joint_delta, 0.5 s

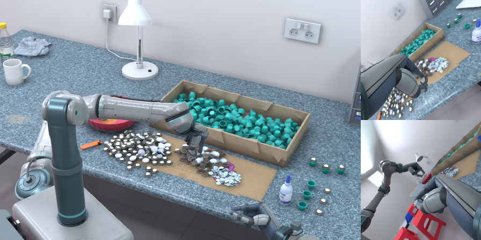R joints 56 37 117 65 10 -95 19, 525 -53 136, -74 66 7, 67 74 9, 0, tips 21 39 122, 21 54 121, 6 30 92, -9 26 81, -17 28 72. L joints 115 51 73 103 42 92 -131, 605 198 166, 2 -2 -100, -93 -37 -1, 4, tips 15 -31 122, 15 -65 123, 6 -35 82, -9 -30 75, -18 -31 67. Torso joints 682. Camera -365 -839 1186, 55 64 -53, 77 -64 2

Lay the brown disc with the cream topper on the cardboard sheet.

R500500500500500499500500t500500500i500500500m500500499r500500499l501500500 L430570496444500387455496t500498499i500503499m500500501r500500499l501500501
